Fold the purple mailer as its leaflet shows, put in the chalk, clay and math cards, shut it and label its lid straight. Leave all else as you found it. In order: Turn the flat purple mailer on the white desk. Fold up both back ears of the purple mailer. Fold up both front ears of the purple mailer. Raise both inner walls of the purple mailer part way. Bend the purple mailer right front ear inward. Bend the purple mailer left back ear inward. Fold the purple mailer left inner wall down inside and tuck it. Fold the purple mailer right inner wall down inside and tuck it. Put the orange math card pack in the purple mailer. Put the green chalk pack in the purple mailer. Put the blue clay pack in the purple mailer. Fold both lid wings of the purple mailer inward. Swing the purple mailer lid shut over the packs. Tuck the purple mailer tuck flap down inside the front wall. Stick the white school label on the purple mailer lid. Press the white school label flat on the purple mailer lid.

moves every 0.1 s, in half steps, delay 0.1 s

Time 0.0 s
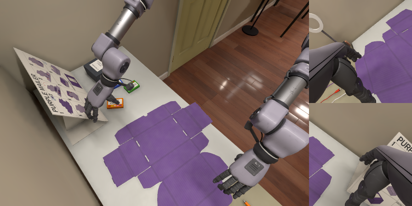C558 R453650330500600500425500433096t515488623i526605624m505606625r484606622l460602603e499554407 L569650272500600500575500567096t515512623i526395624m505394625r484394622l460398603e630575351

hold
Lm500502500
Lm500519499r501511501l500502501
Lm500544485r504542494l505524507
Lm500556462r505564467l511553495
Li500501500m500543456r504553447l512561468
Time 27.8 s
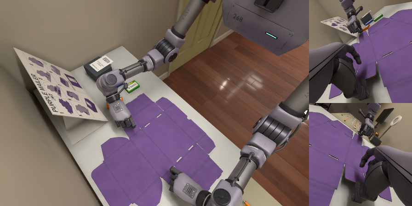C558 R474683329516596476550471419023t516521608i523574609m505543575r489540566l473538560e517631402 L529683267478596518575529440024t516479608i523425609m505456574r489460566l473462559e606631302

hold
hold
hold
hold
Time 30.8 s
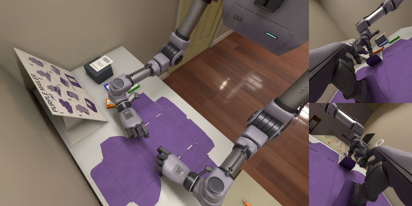C558 R491671312531581450543441431026t516518608i523574609m505543575r489540566l473538560e525633400 L514671286454581536564558449026t515482608i523425609m505456574r489460566l473462559e605633310

R504490581527500516500 L580490494481500475500
R517502593525500517500 L594502508482500477500
R525510597524500515500 L600510515484500478500
R533516597523500513500 L601514523485500480500
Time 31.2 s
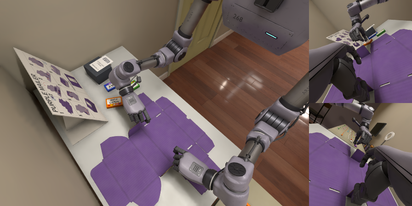C558 R492669332519593468549463421026t516518608i523574609m505543575r489540566l473538560e531638411 L533669285471593523573537442026t515482608i523425609m505456574r489460566l473462559e617638314

R540518592521498512500 L596518528485500480500
R547524590518498511500 L591526539488502483500
R556530582516500509500 L588532546490502484500
R561536574515500507500 L583534552491500486500
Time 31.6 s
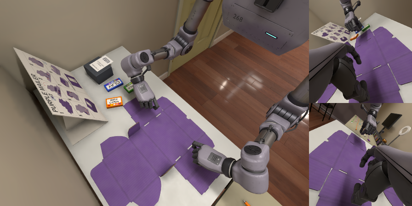C558 R501674352510598482551479417026t516518608i523574609m505543575r489540566l473538560e541640427 L555674292484598513577521439026t515482608i523425609m505456574r489460566l473462559e634640323

R559540569513500506500 L575538553492500488500
R547548552510500505500 L555546545493500492500
R532548531 L531548530496500495500
R514528510503498501500 L512530511
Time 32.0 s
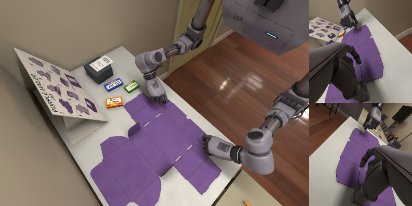C558 R513684366506599490552489415026t516518608i523574609m505543575r489540566l473538560e556640438 L570684302491599507578511439026t515482608i523425609m505456574r489460566l473462559e646640337

hold
R499502498
hold
R498502501 L498502501
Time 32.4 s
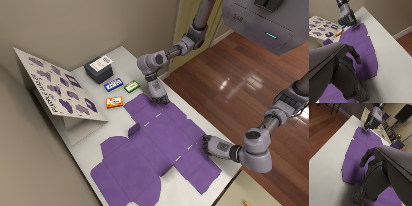C558 R514686367506599491553489416026t516518608i523574609m505543575r489540566l473538560e559639438 L571686302491599507578511439026t515482608i523425609m505456574r489460566l473462559e647640339

R497514503500502500500 L494514502500502500500
R496524506 L491526503
R500518500 L489518506
R504506494 L491506510
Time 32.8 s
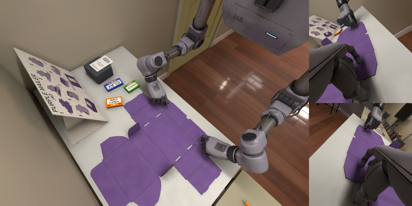C558 R513689367506599491552490415026t516518608i523574609m505543575r489540566l473538560e558639439 L569689303492599507578511438026t515482608i523425609m505456574r489460566l473462559e645640340

R509500489 L492500509
R511498488t500499500 L493498511
R508488491 L492486509
R506474494 L492474509
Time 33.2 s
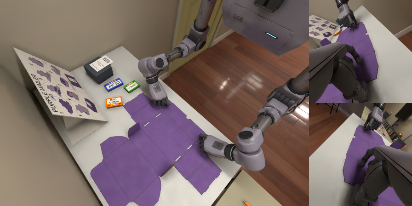C558 R514689365505599491552490415028t515516609i523574609m505543575r489540566l473538560e560640436 L568689305492599506578510438028t515484609i523425609m505456574r489460566l473462559e642640343

R508466491t500503499 L491468510
R511466488 L487466513
R515466482t500505498 L485466518t501496498
R518468479t501506498 L480468522t501495498
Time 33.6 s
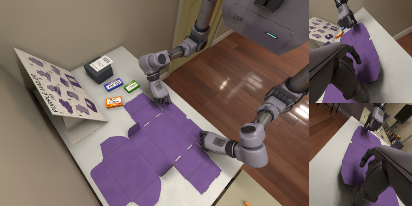C558 R516682364505600492552490415030t515514610i523574609m505543575r489540566l473538560e562640435 L566682306492600506577510438030t515486610i523425609m505456574r489460566l473462559e640640345

R523472473t501507497 L476472527t502494497
R521478476497500497500t501508497 L477478525t502492498
R503490497489500491500t501509498 L497490503510500509500
R481506524481500487500t500508499 L522506478515500518500t501493499
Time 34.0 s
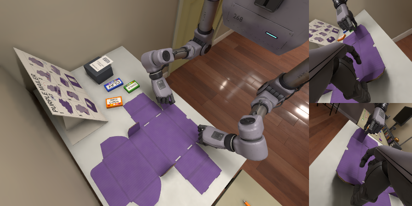C558 R519675360506599490552489415027t516517608i523574609m505543575r489540566l473538560e566640428 L563675310491599506577511438028t516484608i523425609m505456574r489460566l473462559e633640351

R474524534478500486500 L532524470517500519500t500494499
R474540530479502488500t500499501 L527540474517500518500t499500500
R484552520484502491500t500496501 L517550482511500515500t499503501
R494548508492500494500t500495501 L508548491506498511500t499504501
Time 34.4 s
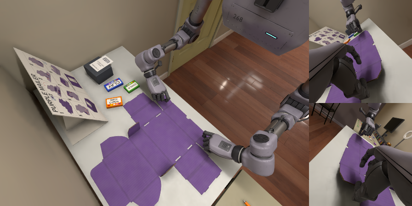C558 R514682366514596477550473418022t516522607i523574609m505543575r489540566l473538560e552637448 L568682304479596518575527439022t516478607i523425609m505456574r489460566l473462559e652638334

R499530503495500498500 L503530497
L502512499
hold
L500500500
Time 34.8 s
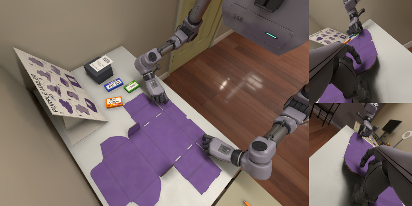C558 R514687366516595473550469419026t516518608i523574609m505543575r489540566l473538560e551636450 L569687304476595519574531441026t516481608i523425609m505456574r489460566l473462559e654638332

hold
hold
R513502483 L485502518
R529500467 L470500536
R528482469497500499500 L471482533503500501500
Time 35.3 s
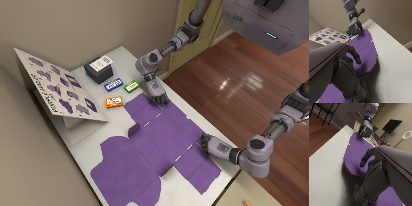C558 R516687364516595473550469419026t516518608i523574609m505543575r489540566l473538560e552637448 L566687306476595519574531441026t516481608i523425609m505456574r489460566l473462559e653638334

R520462478494500496500 L479460524504500505500
R520454478489500491500 L481454524508500512500
R523456475482500489500 L479456526515500518500
R526464472477500487500 L476464527518500521500
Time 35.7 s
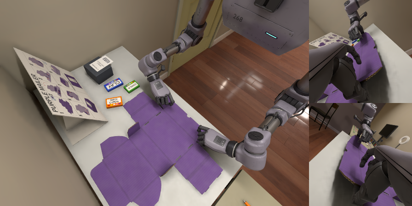C558 R521679358520592467548462421026t516518608i523574609m505543575r489540566l473538560e557638444 L561679313470593523572538442026t516482608i523425609m505456574r489460566l473462559e649639340

R531472468473500484500 L470472531518500523500
R533484466473500482500t500501500 L466486537521500525500
R535498461475500483500 L465498541521500525500t500498500
R538512457478500484500t501508497 L462512543518500521500t501494498
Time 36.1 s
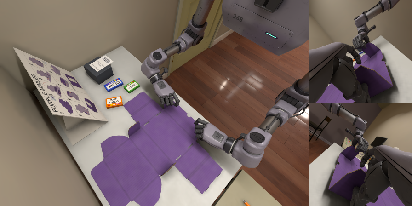C558 R527674351530582451543443430031t515513610i523574609m505544575r489540567l473538560e558638445 L555674320456582536564557448031t515486610i523425609m505456575r489459566l473462559e649639340

R534528463483500489500 L468526536511500515500t500497499
R526538470489500493500t500503499 L474538530507500508500t500497499
R520540478 L481540524503500503500
R508508491t500501500 L492508509
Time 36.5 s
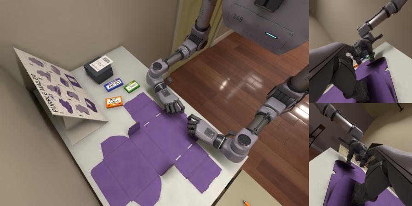C558 R534680343535574443539433437025t515519608i523574609m505544575r489540566l473538560e563640436 L548680328448575542558567453026t515482608i523425609m505456574r489460566l473462559e643640346

R498476505 L505474496t501499500
R491462511503500501500 L513462487499500498500
R481458519506500504500t500499501 L516460480496500495500t501500500
R469462526514500510500 L521462468489500487500
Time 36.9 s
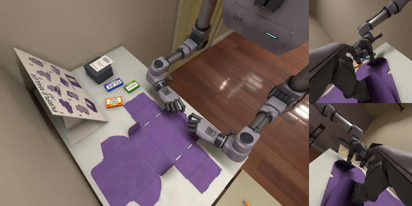C558 R533675344534576444540435435024t515520608i523574609m505544575r489540566l473538560e563639437 L549675326449576541559565453025t516480608i523425609m505456574r489460566l473462559e643640346

R457466527523500513500t500498501 L522464454482500479500t500502500
R444476528524500515500 L520474440482500477500
R431488528522498516500t500499500 L518488428482502479500
R420502527522496514500 L517504420485504482500
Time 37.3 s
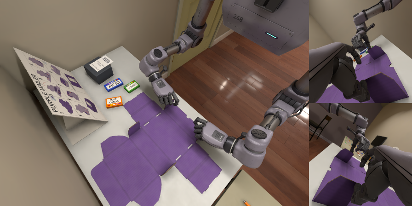C558 R522669351526587457546450426026t515518609i523574609m505544575r489540566l473538560e557639442 L554669315461587531568550445026t516482608i523425609m505456574r489460566l473462559e646640340

R414512527519496513500 L518512411486504484500
R412516526517496511500 L517516408486504484500
R412516528517496511500 L518518409486504484500
R408516527519496513500 L517518408486506484500
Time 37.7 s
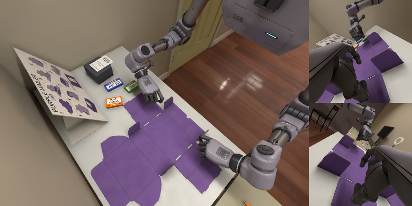C558 R504672358519594471552465422026t515518609i523574609m505544575r489540566l473538560e540637444 L559672295474594523571534439026t516482608i523425609m505456574r489460566l473462559e646639322

R412520526519494513500 L516520410486506484500
R422534525517494513500 L515532419484506484500
R434548524517494513500 L515546432484506484500
R451550519514494510500 L513550451487504487500
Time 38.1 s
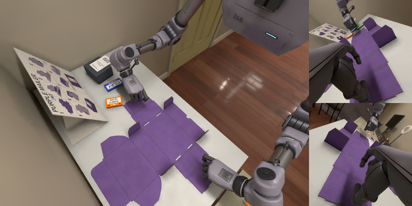C558 R485678364511598484558481421026t515518609i523574609m505544575r489540566l473538560e526634439 L562678276486598513571519433026t516482608i523425609m505456574r489460566l473462559e641636309

R467544513511496509500 L511546465490504491500
R484526508506498506500 L506526481494502494500
hold
hold
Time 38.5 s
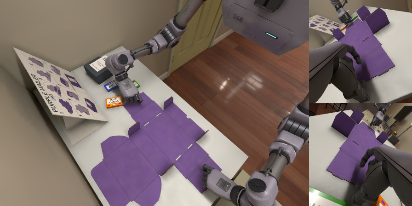C558 R478686367507599491561489421026t515518609i523574609m505544575r489540566l473538560e523635433 L565686269492599508571511430026t516482608i523425609m505456574r489460566l473462559e635636306

hold
R501514504 L502514506
R504526505 L503528509
R506520500 L499522511
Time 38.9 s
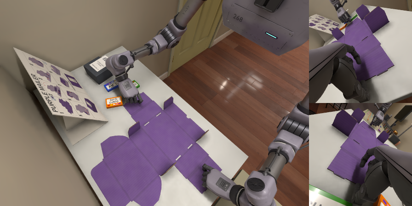C558 R478688367507599491561489421026t515518609i523574609m505544575r489540566l473538560e524635433 L565688270492599507571511430026t516482608i523425609m505456574r489460566l473462559e635636307

R508506493 L495506510
R509500489 L491498510t500500501
R511498490 L491498510
R508486493 L494486508
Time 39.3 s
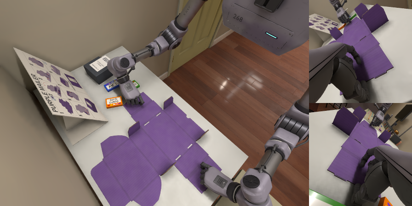C558 R480689366506599491561489421027t515517609i523574609m505544575r489540566l473538560e525636432 L564689272493599507571510430028t516483608i523425609m505456574r489460566l473462559e634637309

R508474493 L494472508t500498500
R509466490 L491464510t500496499
R512462485t501504498 L486464513t500495498
R516462480 L483464518
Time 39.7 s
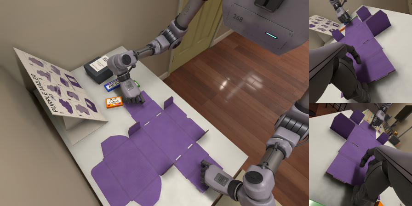C558 R481684365506599492561490421029t515514610i523574609m505544575r489540566l473538560e526636432 L563684273493600507571510430031t515487610i523425609m505456574r489460566l473462559e634637310

R521464476t501506497 L479464524t500492497
R526470472t500507497 L474468530t500491497
R526476472t500508497 L474474530503500503500t500490497
R508480493493500492500t500508498 L494482508509500508500
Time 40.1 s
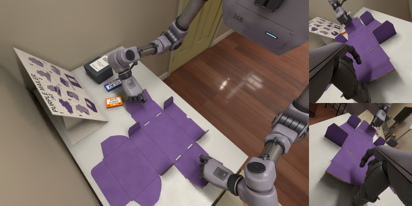C558 R484675361505600492561491421029t516515608i523574609m505544575r489540566l473538560e527636431 L559675277493600506571509430030t516486608i523425609m505456574r489460566l473462559e633638312

R487486517488500489500t499507498 L516486484512500511500t499491498
R484490520491500492500t499501500 L517490482509500508500t500498500
Rt499497502 L506494492t500503501
R499498503497500499500t500496502 Lt500505502
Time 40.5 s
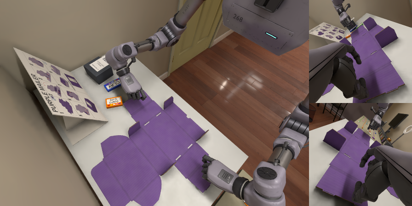C558 R483672363510599487560483422022t516522606i523574609m505544575r489540566l473538560e523634436 L561672275488599512570517431021t515477607i523425609m505456574r489460566l473462559e637636307

R501500502
hold
hold
Lt500502504i500497506m500500505
Lt500509512i501487514m500498521
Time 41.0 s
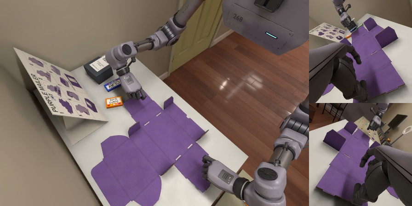C558 R483672363511598486560482422026t516518608i523574609m505544575r489540566l473538560e523634437 L561672275488599512570517431026t515482608i523425609m505456574r489460566l473462559e638636307

Lt500520515i502476515m500478542
Lt500525511i502477509m500445545
Lt500522504i502483501m500446530
Lm500458510
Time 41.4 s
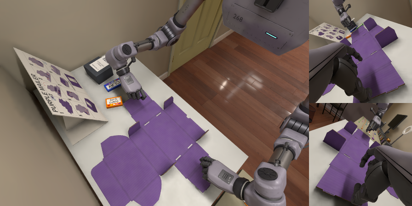C558 R483672363511598486560482422026t516518608i523574609m505544575r489540566l473538560e523634437 L561672275488599512570517431065t515500624i525402626m505438616r489460566l473462559e638636307

Lm500481500
hold
hold
Rt500499502i500502503m500500501
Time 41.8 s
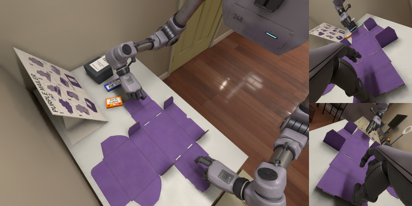C558 R483672363511598486560482422026t516518608i523574609m505544575r489540566l473538560e523634437 L561672275488599512570517431096t515512623i526394624m505395626r489460566l473462559e638636307

Rt500494509i501510511m500502515
Rt499483515i502521516m500518538
Rt500475513i502523512m500549547
Rt500477507i502518505m500558535
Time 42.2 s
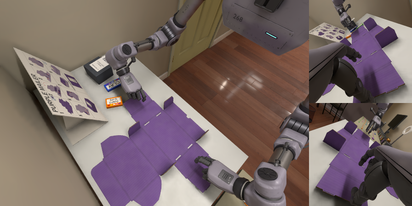C558 R483672363511598486560482422048t515508621i525591624m505550601r489540566l473538560e523634437 L561672275488599512570517431096t515512623i526394624m505394625r489460566l473462559e638636307

Rm500541514
Ri500505499m500521501
Rt500497499m500509499
hold
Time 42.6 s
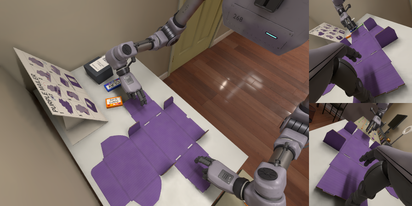C558 R483672363511598486560482422096t515489624i526605625m505602625r489540566l473538560e523634437 L561672275488599512570517431096t515512623i526394624m505394625r489460566l473462559e638636307

R503500497t500506501i499494501m500495500 L500500500501500502500t500493501i499507501m500503500
R509500490497498499500t500510501i499490501m500489500 L502500499t500489501i499510501m500506500
R518500483496498495500t500513501i499488500m500487500 L505500496503502501500t500487501i499512501m500510500
R524502477494498494500t500512500i499490500m500489500 L504500494t500488500i499511500m500511500
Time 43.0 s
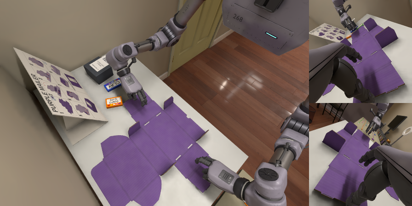C558 R485672361512598485560481423086t515496624i525597626m505598625r489540566l473538560e524634436 L561672275487598513570518431088t515504624i525403625m505398625r489460566l473462559e638635306

R526502472494498494500t500512500i499490500m500490500 L504500494501502502500t500489500i499511500m500511500
R529502473494498494500t500511500i499490500m500489500 L507500496503502503500t500489500i499511500m500511500
R531500473494498494500t500512500i499489500m500489500 L506500494t500492500i499511500m500511500
R531500473494498494500t500512500i499489500m500489500 L504498494t500493500i499506500m500511500
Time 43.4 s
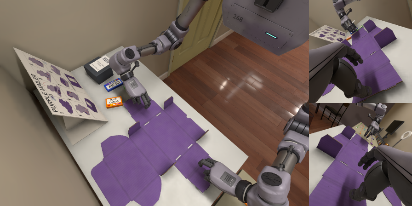C558 R491673355517597480560474425060t515510624i524584625m505584625r489540566l473538560e527636432 L562672274486598515569520430061t515490624i524416625m505412625r489460566l473462559e640634304

R528502471492498494500t500510500i499489500m500489500 L504500494501502502500i500505500m500511500
R528502471492498494500t500509500i499489500m500489500 L505500496503502503500t500497500i500504500m500505500
R529502473494498494500t500509500i499489500m500488500 L506500494t500497500m500504500
R529502473494496494500t500509500m500490500 L506500494503502501500t500499500i500501500
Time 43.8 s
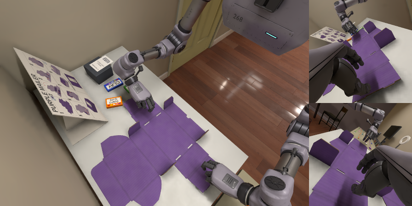C558 R497673349521595475560468427034t515522624i523571625m505571625r489540566l473538560e532638427 L563672273485597516568522430047t515485624i523423626m505423625r489460566l473462559e641634303

R529502473494496494500t500505500i499495500m500495500 L504500494503502503500t500493499i500504499m500505499r500500499l500500499
R526500472494498496500t500503500i500496500m500497500 L504498494t500499500i500501500m500501500r500501500l500500501
R528500471494498496500i500498500 L507500496501502502500t500497500i500502500m500502500l500501500
R529502473492498494500t500506498i500496499m500496499r500500498l500500499 L507500496503502501500t500501500i500498500m500498500r500500501l500500501
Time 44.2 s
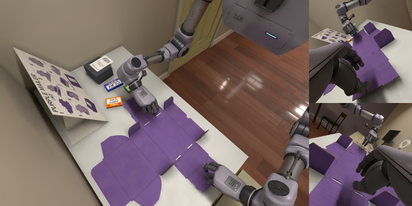C558 R504673343525592472561462430020t515528624i522564626m505563625r489540566l473538560e536639422 L564672272483597518567524429040t515481624i523426625m505426625r489460566l473462559e642632301

R529502473492498494500t500502500i500499500m500499500r500500499 L504500494503502503500t500501500
R529500473494498494500t500503499i500498499m500499499 L504500494
R528500471494498494500t500506499i500497499m500498499r500500499l500500498 L506500494503500501500
R528502471494498494500t500500501i500501500m500501500r500500501l500500501 L505500496503502501500
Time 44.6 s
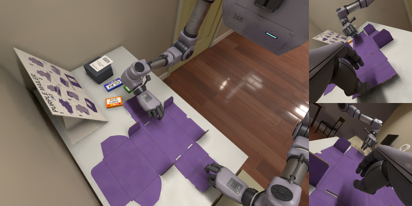C558 R510673336530590467560455433014t515532624i522561625m505561625r489540565l473538559e541640417 L565672271482596520565527429043t515482624i523424625m505424625r489460566l473462560e643631299

R529502473494498494500t500498501l500500501 L505500496
R527500474492498494500 L506500494503502501500
R527508474494498496500 L506500494503500503500
R527522474500498500500 L504500494503500503500
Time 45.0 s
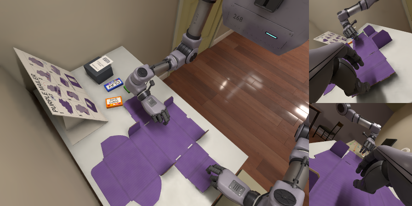C558 R517674330534586463559449437016t515531624i522563625m505562625r489540566l473538560e545641412 L566672269481596522564529429043t515482624i523424625m505424625r489460566l473462560e644631297

R525532475506498506500 L506506498
R521540480512498511500 L500516500501502502500
R513542487510500511500 L497524503
R504536494507500508500 L496528506
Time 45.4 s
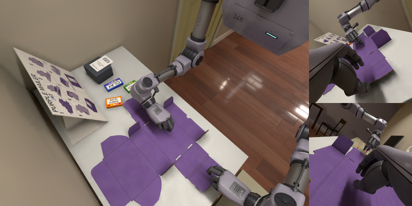C558 R522681325531590468562456435016t515531624i522563625m505562625r489540566l473538560e551640404 L567674269480595523563531429043t515482624i523424625m505424625r489460566l473462560e644630297

R500526500 L496524506
R500514500503500501500
Rt498495501 L502502499
Rt498492502
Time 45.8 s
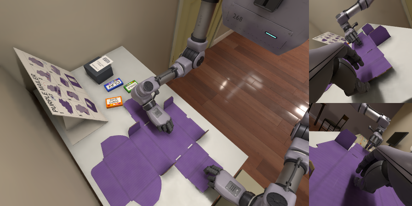C558 R521685325528591471563459434011t517537623i522563625m505562625r489540566l473538560e552639402 L566678270479595523563531429043t515482624i523424625m505424625r489460566l473462560e642631299

Rt497492502 L502500499
Rt497491502
Rt497489503
Rt497488503 L504498499
Rt497487503 L503498497
Rt497487503
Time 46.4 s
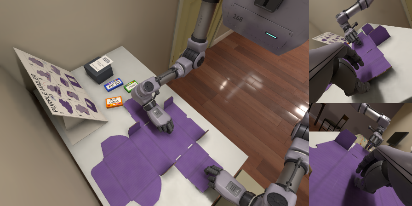C558 R521685325528591471563459434011t516536623i522563625m505562625r489540566l473538560e552639402 L566678270480595523563531429043t515482624i523424625m505424625r489460566l473462560e642631299

Rt497486503
Rt497485503
Rt497484503
Rt497484503 L501508502
R503512501t496483503 L499518504
